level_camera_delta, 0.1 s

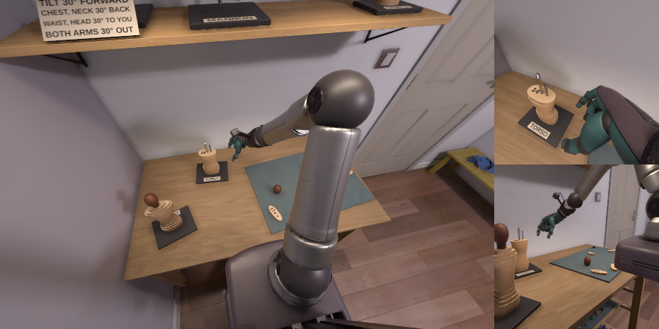R -70 617 560, -46 88 -13, -26 0 97, 44, tips 15 6 125, 15 86 126, 6 44 74, -10 40 66, -22 39 60. Base. Camera 806, 0 79 62, 100 0 0

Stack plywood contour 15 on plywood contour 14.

R556522457500485499494t500504500i500496500m500500500r500500500l500500500 B500500500
